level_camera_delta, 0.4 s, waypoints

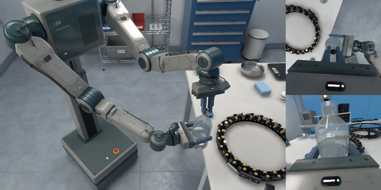R 242 764 582, 97 0 25, 25 0 -97, 78. L 229 629 578, 6 97 -23, -96 0 -27, 16. Camera 933, -2 68 73, 100 3 0

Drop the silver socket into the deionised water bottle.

R500499500500500500490 L499519500500500500485
